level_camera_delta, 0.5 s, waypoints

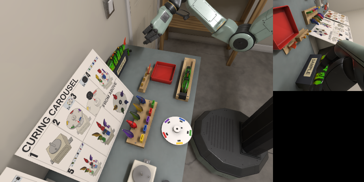R 26 526 726, -64 75 18, -31 -4 -95, 20, tips 19 29 149, 20 83 150, 8 52 90, -13 48 79. Base. Camera 669, -5 80 59, 100 6 0

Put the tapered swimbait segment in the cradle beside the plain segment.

R438486547502456507499t500500500i500500500m500500500r500501500 B500500500
